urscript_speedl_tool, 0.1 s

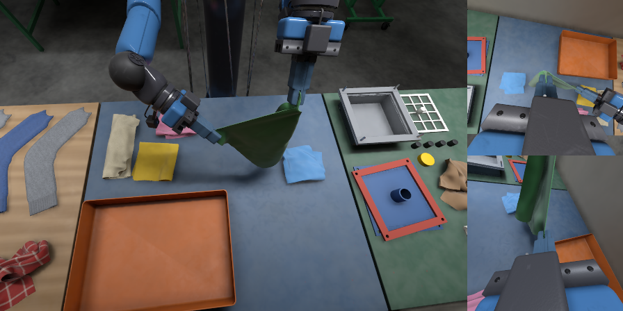R -21 458 243, 77 53 -35, -8 -46 -88, 2. L 136 315 255, -1 79 -61, -100 -3 -3, 2. Base. Camera 704, 5 92 39, 100 -6 0

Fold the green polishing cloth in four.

speedl(in_tool([0.010, 0.000, -0.030, 0.02, -0.16, -0.09]), a=5) # right
rq_move(254) # right
speedl(in_tool([-0.011, -0.016, 0.002, -0.07, 0.07, 0.55]), a=5) # left
rq_move(255) # left
set_base([0.000, 0.000, 0.00])
